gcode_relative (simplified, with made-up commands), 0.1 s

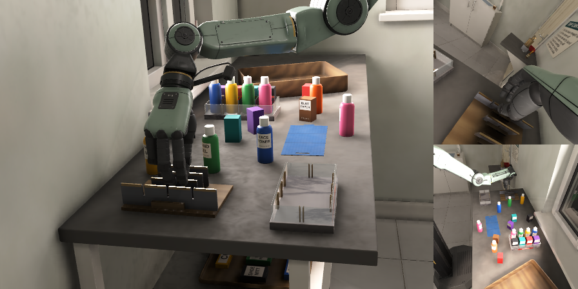R 651 380 85, 0 0 -100, 11 99 0, 16, tips 20 39 149, 31 73 150, 8 74 150, -13 48 80. Base. Camera 393 1310 482, 18 -92 -34, -98 -17 -6

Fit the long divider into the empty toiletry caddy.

G91 G1 X1.5 Y-0.8 Z0.0 A0.0 B0.0 C-0.2 S15.5
